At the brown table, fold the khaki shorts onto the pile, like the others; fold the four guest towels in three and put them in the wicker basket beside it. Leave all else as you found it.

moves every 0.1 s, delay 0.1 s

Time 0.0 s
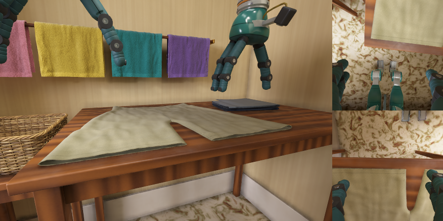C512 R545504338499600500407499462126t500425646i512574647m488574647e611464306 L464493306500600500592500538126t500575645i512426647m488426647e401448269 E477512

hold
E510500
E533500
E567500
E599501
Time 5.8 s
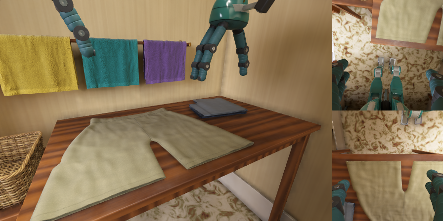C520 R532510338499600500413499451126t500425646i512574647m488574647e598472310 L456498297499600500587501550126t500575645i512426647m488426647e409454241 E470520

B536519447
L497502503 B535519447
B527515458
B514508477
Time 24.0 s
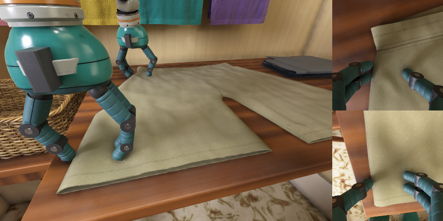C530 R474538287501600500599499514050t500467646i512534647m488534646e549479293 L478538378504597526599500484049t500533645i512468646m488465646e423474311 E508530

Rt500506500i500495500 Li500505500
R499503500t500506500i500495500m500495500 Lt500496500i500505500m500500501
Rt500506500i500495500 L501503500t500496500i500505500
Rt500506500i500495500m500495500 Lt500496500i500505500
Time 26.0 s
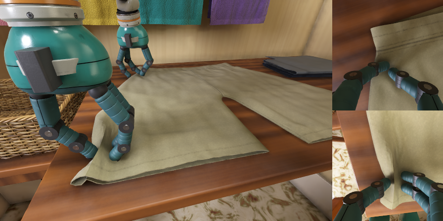C530 R474538287501600500599499514017t500497645i512530646m488530646e549479293 L478538378504596526599500484012t500509645i512496647m488465647e423474311 E508530

Rt500521486i500479494m500479494 Lt500496500
Rt500516490i500482495m500483495 Lt500496500
Ri500484495m500484495 Lt500495500
R499503500 Lt500495500
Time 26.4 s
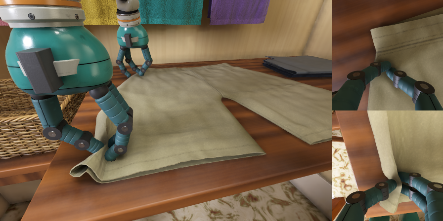C530 R474538288501600500599499514000t500506640i512523645m488524645e549479293 L478538378504596526599500484008t500506646i512498648m488465647e423474311 E508530

Lt500496498i500505498m500503500
Lt500489493i500511494m500511498
Rm500484495 Lt500481488i500518490m500518496
Lt500477485i500522487m500522495
Rt500514491 L501503501i500521488m500515497
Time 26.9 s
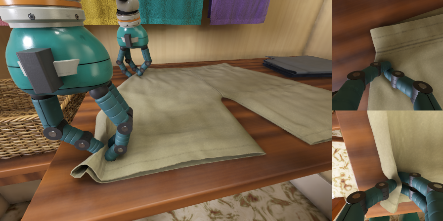C530 R474538288501600500599499514000t500506640i512523645m488524645e549479293 L478538378504597526599500484000t500501644i512498647m488473645e423474311 E508530

Lt500483489
L500502500t500487492i500517491m500502500
Rm500483495 L500503500t500492496i500513493m500497501
Lt500495498i500510495m500494502
L500503501t500492496i500512494m500496502
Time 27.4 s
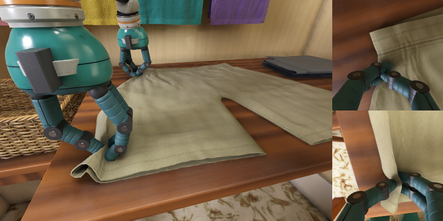C530 R474538288501600500599499514000t500507640i512523645m488524645e549479293 L478539378505596526599500484000t500496641i512500646m488485642e423474311 E508530

L499504501t500489494i500514493m500498501
Ri500484495 Lt500487492i500516492m500501501
Lt500485490i500518490m500503500
Lt500483489i500520489m500504500
Lm500504499
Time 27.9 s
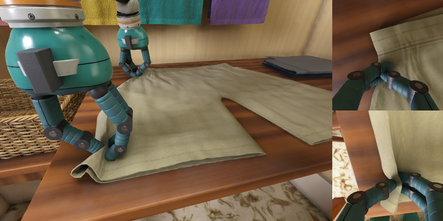C530 R474538288501600500599499514000t500506640i512523645m488524645e549479293 L478539379505596526599500484000t500495641i512499647m488486642e424475311 E508530

hold
hold
L501504500
R500502499
hold
R499503500
L501504500
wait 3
Lm500503500
hold
hold
L501500500t500490493i500515492m500501501
L501495500499500500500t500511501i500495498m500491503
L500491501498500500500t500536505i500476501m500480504
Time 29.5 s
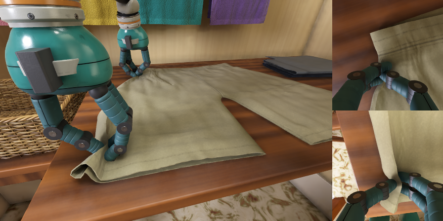C530 R474538288501600500599499514000t500506640i512523645m488524645e549479293 L478539379504597526599500484000t500494641i512499647m488486642e424474311 E508530

L500488501498500500500t500540504i500463500m500477503
L500491500497500500500m500483502
L501495500497500500500t500519500m500491501
L502497500497500501500
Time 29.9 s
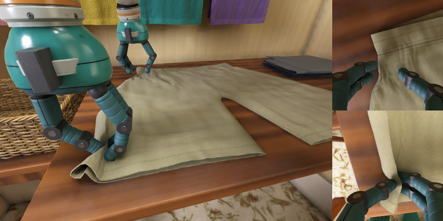C530 R474538287501600500599499514000t500506640i512523645m488524645e549479293 L478535379504597523599499484046t500530646i512470647m488466646e425472311 E508530

L503497500497501501500t500505500i500497500
L504498499496501500500
L505499499496501500500
L505499499496501500500
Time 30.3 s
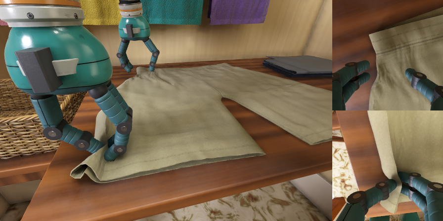C530 R474538287501600500599499514000t500506640i512523645m488524645e549479293 L480534378504598518599499483060t500539646i512462646m488462647e428472312 E508530

L505499499496501500500
L506499499496501500500
L505499499496501500500
L504500499497501501500
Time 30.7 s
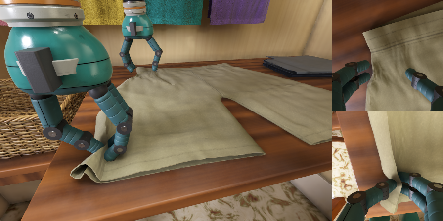C530 R474538287501600500599499514000t500506640i512523645m488524645e549479293 L482533377504599512598498482061t500539646i512462646m488462647e433471313 E508530

L503500499
L502500499499500500500
hold
hold
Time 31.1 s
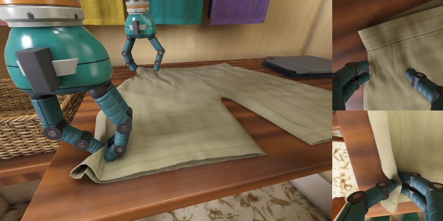C530 R474538287501600500599499514000t500506640i512523645m488524645e549479293 L483533377503600508598498481061t500539646i512462646m488462647e436471313 E508530

L501503501500500501500
L502505501
L503506501501500502500
L503507500501500502500
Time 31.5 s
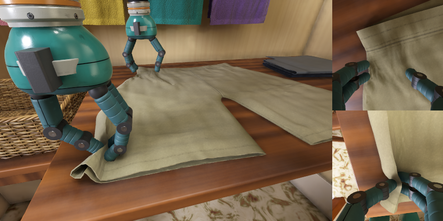C530 R474538287501600500599499514000t500506640i512523645m488524645e549479293 L484534377503600508598499481061t500539646i512462646m488462647e437471313 E508530

L504507500500501502500
L503506501500501502500
hold
hold
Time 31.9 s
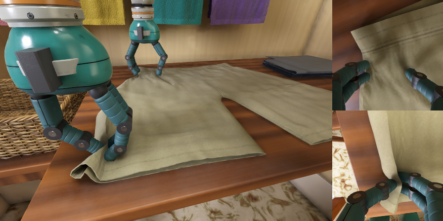C530 R474538287501600500599499514000t500506640i512523645m488524645e549479293 L485537377500600509598502480061t500539646i512462646m488462647e440472313 E508530

L500500500
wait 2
L500502500
L500504500
L500505501
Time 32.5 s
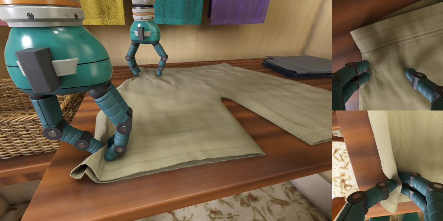C530 R474538287501600500599499514000t500506640i512523645m488524645e549479293 L486537377500600509598502480061t500539646i512462646m488462647e441473313 E508530

L500504501
L500504500
L499504500
L499505501
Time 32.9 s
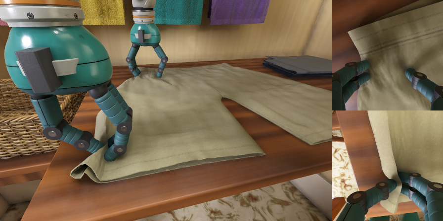C530 R474538287501600500599499514000t500506640i512523645m488524645e549479293 L486538377500600509598502480061t500539646i512462646m488462647e441473313 E508530

hold
Lm500499500
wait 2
Lt500495500i500505500m500505500
hold
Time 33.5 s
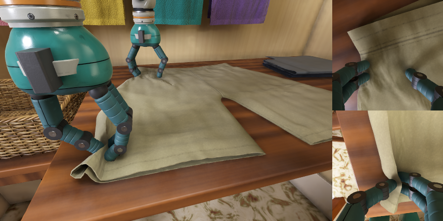C530 R474538288501600500599499514000t500506640i512523645m488524645e549479293 L486539378500600509598502480061t500539645i512462646m488462646e441473313 E508530

Lt500495500i500505500
Lt500495500i500505500m500505500
Lt500495500i500505500
Lt500495500i500505500m500505501
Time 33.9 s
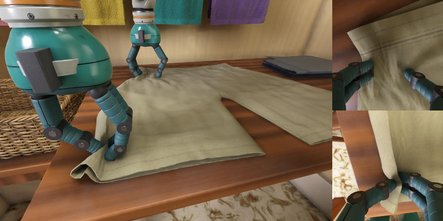C530 R474538288501600500599499514000t500506640i512523645m488524645e549479293 L486538378500600509598502480053t500536646i512467647m488465646e441473313 E508530

Lt500495500i500505500
Lt500495500i500505500m500505500
Lt500495500i500505500m500505500
L499504500t500494500i500505500m500505500
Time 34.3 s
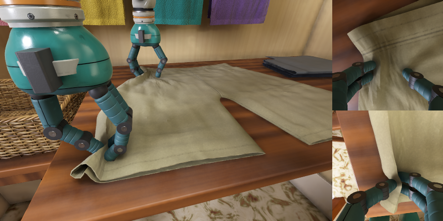C530 R474538288501600500599499514000t500506640i512523645m488524645e549479293 L486538378500600509598502480047t500534646i512473647m488468646e441473313 E508530

Li500505500m500505500
L498505500t500494500i500505500m500505500
Lt500494499i500505500m500505500
Lt500499499i500505500m500505500
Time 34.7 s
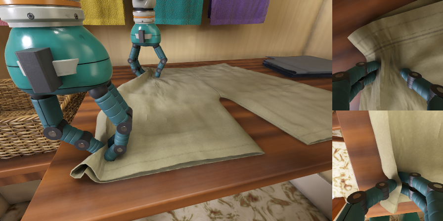C530 R474538288501600500599499514000t500506640i512523645m488524645e549479293 L486538378500600509598502480039t500531646i512478647m488472646e441473313 E508530

Li500505500m500505500
L498504500i500505500
Li500505500m500504500
L499505500t500500501i500506500m500504500
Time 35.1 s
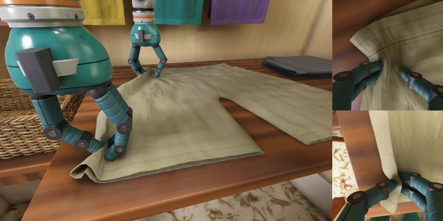C530 R474538288501600500599499514000t500506640i512523645m488524645e549479293 L486538378500600509598502480035t500531645i512484647m488476646e441473313 E508530

Li500506499m500504500
Li500506499m500504500
Li500506500m500504501
L499504500m500504501
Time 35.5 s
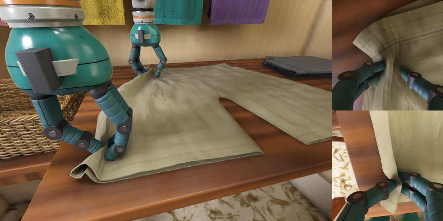C530 R474538288501600500599499514000t500506640i512523645m488524645e549479293 L486538378500600509598502480030t500531646i512489646m488480646e441473313 E508530

Li500505500m500504500
L500505500t500500499i500506499m500505500
Li500506499m500505500
Li500505500
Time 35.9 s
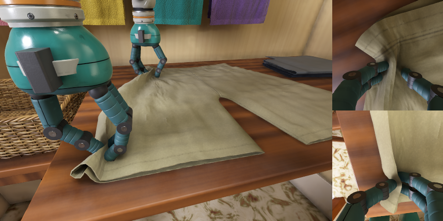C530 R474538288501600500599499514000t500506640i512523645m488524645e549479293 L486538378500600509598502480025t500531645i512495647m488485646e441473313 E508530

Li500504500m500504500
Lm500504501
Lt500501501
Lm500503501
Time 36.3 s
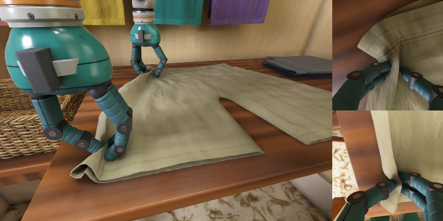C530 R474538288501600500599499514000t500506640i512523645m488524645e549479293 L486538378500600509598502480021t500532645i512499647m488490646e441473313 E508530

Li500501500m500504501
Lm500504500
Lm500504500
Lm500504500
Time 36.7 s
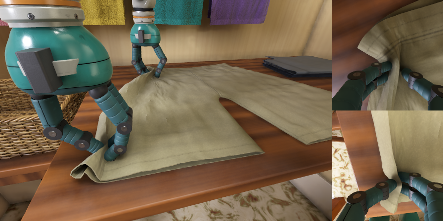C530 R474538288501600500599499514000t500506640i512523645m488524645e549479293 L486538378500600509598502480019t500532646i512499647m488494646e441473313 E508530

Lm500504501
Lm500504501
Lt500494499i500504498m500502499
Lt500483495i500511494m500508495
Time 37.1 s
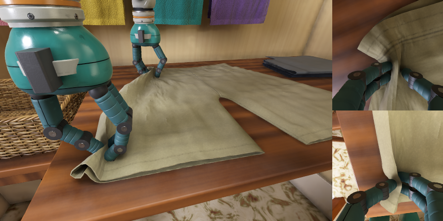C530 R474538288501600500599499514000t500506640i512523645m488524645e549479293 L486538378500600509598502480016t500532646i512500647m488499646e441473313 E508530

Lt500474491i500517490m500514491
Lt500475491i500515491m500515492
hold
L498503500m500512494
L498504500t500480492
hold
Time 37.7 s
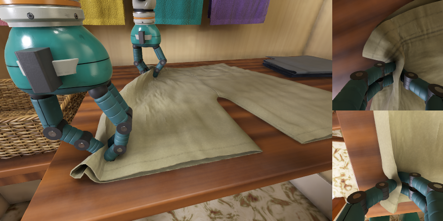C530 R474538287501600500599499514000t500506640i512523645m488524645e549479293 L486539377500600509598502480001t500523643i512506644m488504643e441474313 E508530

L498505501
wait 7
L498504500
hold
hold
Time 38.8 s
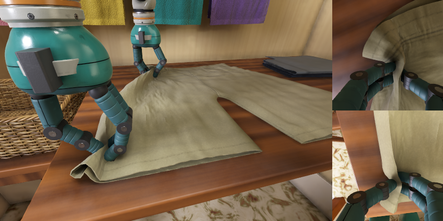C530 R474538288501600500599499514000t500506640i512523645m488524645e549479293 L486539378500600509598502480001t500523643i512506644m488505643e441474313 E508530

L498505500
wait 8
R501498500 L499502500500499501500
R503492500499500502500 L499500500501499501500
R505487501499501503500i500484495 L500496500502500501500
R506483501500501503500t500514491 L501493500503500501500
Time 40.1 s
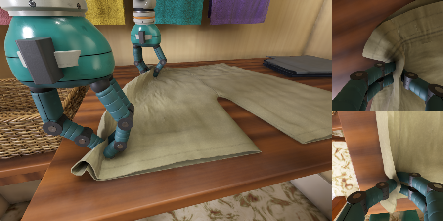C530 R475535287499600500599501514000t500507640i512523645m488522645e550478294 L486539377500599510598502481001t500523643i512506644m488505643e441473313 E508530

R506480501500501503500i500484495 L502491500504499501500
R507479501499501503500 L502490499504499500500m500512493
R508478501499501503500i500483495m500484495 L503489499503500500500
R509477502499501503500 L504489500503500500500
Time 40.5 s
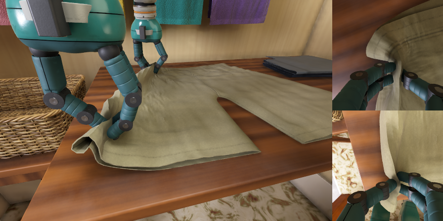C530 R478527288494600499599506512000t500507641i512523645m488522645e555475294 L487535377499599516598504482001t500523643i512506644m488505643e438472313 E508530

R509478501499501503500t500515490 L503490500503499500500
R509480501500501503500 L503491500503499501500
R510482502500501502500i500483494m500483495 L503492500503500501500
R511483502499501502500 L504493499503500500500
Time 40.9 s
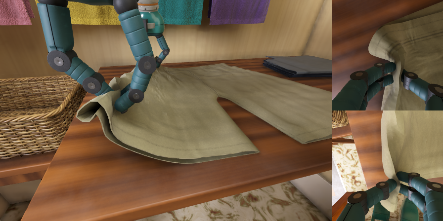C530 R482518288490600499599510511000t500506641i512522646m488522645e561471295 L488531377498598520598505483001t500523643i512506644m488505643e437469313 E508530

R513484502499501503500 L504494500503499500500
R515485503499501503500m500483494 L506493500503499501500
R517485503499501503500 L507493500503500501500
R519485503500501503500 L507494500503500501500
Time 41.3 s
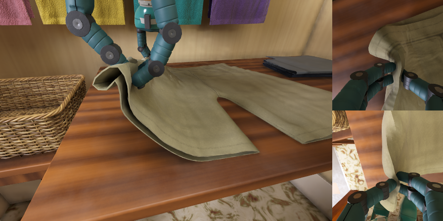C530 R488510290486599498599514509000t500506641i512522646m488522646e569468294 L490527377497597525598507484001t500523643i512506644m488505643e436468313 E508530

R519485503500501503500 L507495500503500500500t500480492
R518487503499501503500 L507495500503500500500
R517488503 L507495500503500501500
R516489503500500502500 L506495500502500501500
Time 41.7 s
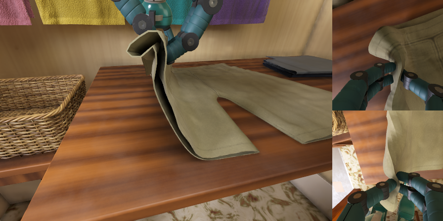C530 R495505291482598498598518507000t500506641i512522646m488522646e579467292 L493525377497596529598508484000t500523643i512506644m488505643e437466313 E508530

R513491502500500502500 L505496500502499500500
R510494502499501502500 L503497500
R505497501 L502499500501500500500
R501499500500500500500
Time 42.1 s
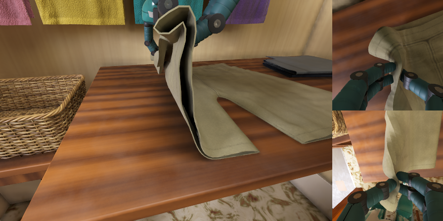C530 R501501292478598498597522506000t500506641i512522646m488522646e585466290 L495523378496595531598509485000t500523643i512506644m488505643e439466313 E508530

hold
L499500500
hold
hold
hold
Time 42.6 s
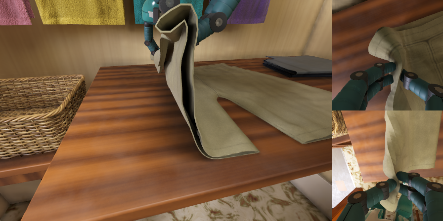C530 R501501292479598498597521507000t500506641i512522646m488522646e586466290 L495523378496595532598509485000t500523643i512506644m488505643e439465313 E508530

B500499500
B501497501
B502493503
B502490505
B503486506
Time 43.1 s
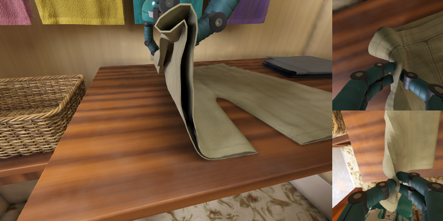C530 R501501292479598498597521507000t500506641i512522646m488522646e585466290 L495523378496595532598509485000t500523643i512506644m488505643e438465313 E508530

B504483507
B505480508
B506477510
B506474511
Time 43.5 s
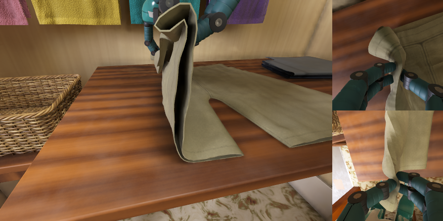C530 R501501292479598498597521507000t500506641i512522646m488522646e585466290 L495523378496595532598509485000t500523643i512506644m488505643e438465313 E508530

B507471512
B508469513
B508467514
B508465514
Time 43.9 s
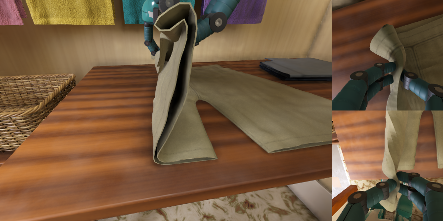C530 R501501292479598498597521507000t500506641i512522646m488522646e584466289 L495523378496595532598509485000t500523643i512506644m488505643e437465313 E508530

B509464515
B510463516
B510462516
B509461516
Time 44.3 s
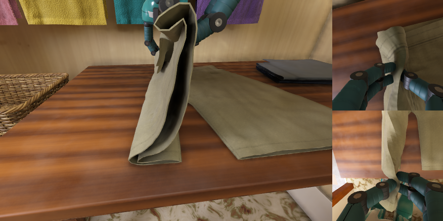C530 R501501292479598498597521507000t500506641i512522646m488522646e584466289 L495523378496595532598509485000t500523643i512506644m488505643e437465313 E508530

B509461516
B509462516
B510462516
B510462516
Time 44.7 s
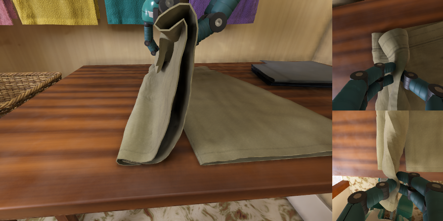C530 R501501292479598498597521507000t500506641i512522646m488522646e585466290 L495523378496595532598509485000t500523643i512506644m488505643e438466313 E508530

B509463515
B508465515
B508467514
B508469513
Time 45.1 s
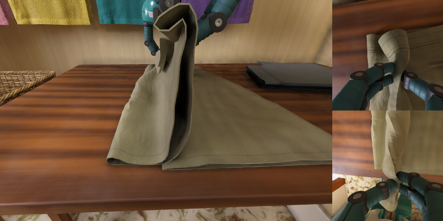C530 R501501292479598498597521507000t500506641i512522646m488522646e584466289 L495523378496595532598509485000t500523643i512506644m488505643e437466313 E508530

B507471512
B507473511
B506476510
B505479509
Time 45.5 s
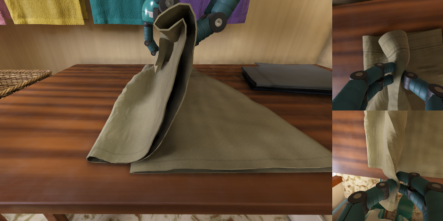C530 R501501292479598498597521507000t500506641i512522646m488522646e584466290 L495523378496595532598509485000t500523643i512506644m488505643e437466313 E508530

B504482508
B504485506
B503489505
B502492503
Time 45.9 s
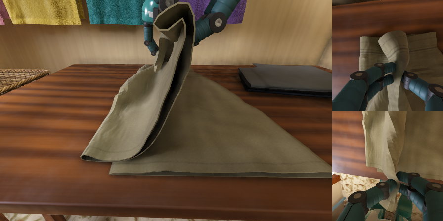C530 R501501292479598498597521507000t500506641i512522646m488522646e585466290 L495523378496595532598509485000t500522643i512506644m488505643e438465313 E508530

B501496502
hold
hold
hold
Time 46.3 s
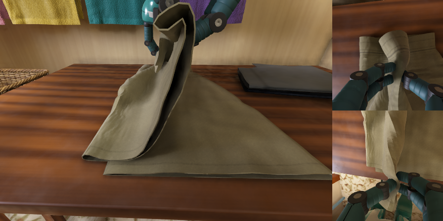C530 R501501292479598498597521507000t500506641i512522646m488522646e585466290 L495523378496595532598509485000t500522643i512506644m488504643e439465313 E508530

hold
hold
hold
R505503499500500501500 L501501500501499501500
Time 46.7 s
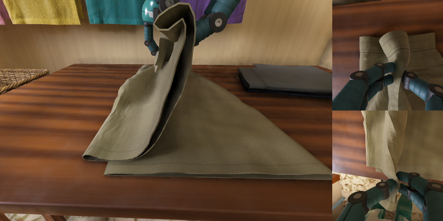C530 R501501292479598498597521507000t500506641i512522646m488522646e585466290 L495523378496595532598509485000t500522643i512506644m488504643e439465313 E508530

R512507499500500503500 L502502499
R517510498500501504500i500483494 L504503499501498502500
R520511498499501505500 L504504499502498502500
R522512498499501505500 L505504499503498503500
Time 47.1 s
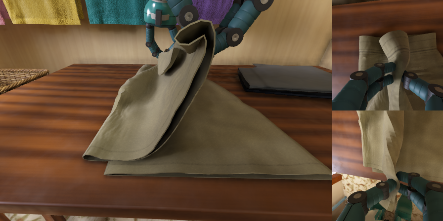C530 R506504291474597498596526506000t500506641i512522646m488522646e592469287 L496524377493594533598512487000t500522643i512506644m488504643e440466313 E508530

R524514498500500505500 L505505498502497503500
R525515497500500506500 L506505498502497503500
R525516497500501507500 L506506498503497503500
R523516498499501506500 L506505499503497504500
